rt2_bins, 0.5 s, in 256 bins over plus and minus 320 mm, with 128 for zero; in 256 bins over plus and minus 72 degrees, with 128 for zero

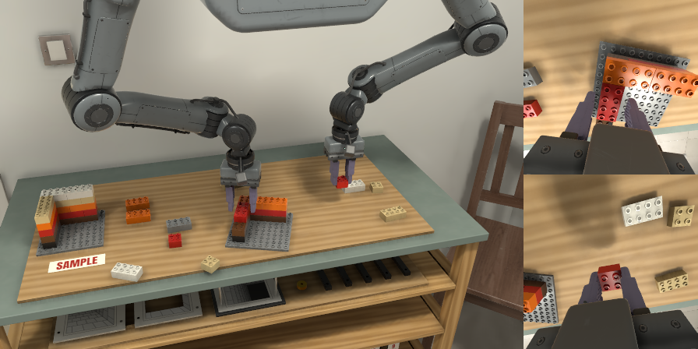R 195 -227 99, 0 0 -100, -9 -100 0, 31. L 167 59 84, 0 0 -100, -39 -92 0, 47. Base. Camera -861 287 787, 83 -23 -50, -27 -96 -1

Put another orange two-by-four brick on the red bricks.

0 114 184 131 128 128 114 255 146 153 138 128 128 176 129 128 128 128
